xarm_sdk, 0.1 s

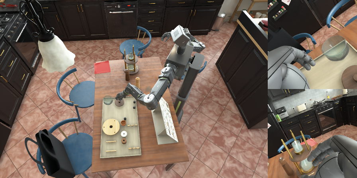R 301 -342 394, 8 86 -50, 100 -9 0, 27, tips 13 20 105, 18 59 106, 3 59 106, -11 60 102, -23 61 92. L 415 432 201, 6 -6 -100, -79 -62 -1, 60, tips 12 -3 105, 20 -75 105, 6 -75 106, -8 -33 56, -18 -33 50. Base. Camera -83 1112 1516, 27 -52 -81, -89 -46 0
right.set_servo_cartesian([300.6, -341.5, 394.0, 179.9, -59.8, 85.1])
right.set_gripper_position(286)
right.move_thumb(12.6, 19.5, 104.6)
right.move_index(17.7, 59.1, 105.7)
right.move_middle(3.0, 59.3, 105.8)
right.move_ring(-10.6, 59.8, 102.5)
right.move_little(-23.1, 60.9, 92.2)
left.set_servo_cartesian([415.4, 432.4, 200.8, -179.6, -4.7, -51.9])
left.set_gripper_position(630)
left.move_thumb(12.3, -2.8, 104.6)
left.move_index(19.8, -75.1, 105.4)
left.move_middle(5.7, -75.1, 105.6)
left.move_ring(-8.2, -33.4, 55.6)
left.move_little(-17.5, -32.5, 50.4)
base.move(0.0, 0.0, 0.0)

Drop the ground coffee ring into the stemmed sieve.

right.move_thumb(12.5, 19.5, 104.6)
right.move_ring(-10.6, 59.0, 102.4)
left.set_servo_cartesian([383.7, 483.3, 180.1, -180.0, -3.6, -40.3])
left.move_thumb(12.4, -2.9, 104.6)
left.move_index(19.8, -75.3, 105.4)
left.move_middle(5.6, -75.3, 105.6)
left.move_ring(-8.2, -33.3, 55.0)
left.move_little(-17.7, -32.8, 50.0)
base.move(-0.1, 0.1, 0.0)
